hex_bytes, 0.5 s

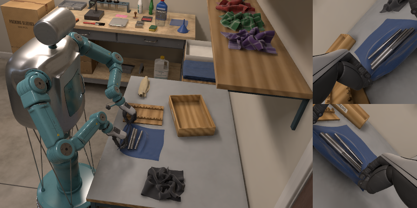R -131 1117 1105, 1 100 0, 100 -1 -6, 0, tips 16 39 123, 21 54 124, 4 55 125. L -95 1117 1306, 1 100 0, -98 2 19, 0, tips 13 -34 125, 17 -48 124, 4 -50 125. Base. Camera 1960, 4 59 80, 100 -6 0

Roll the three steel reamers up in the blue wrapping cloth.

8008237E0800800800FFF7FE80E7FF8008008008008008008018027AB800800800FFF800800800800800800800800800800800800
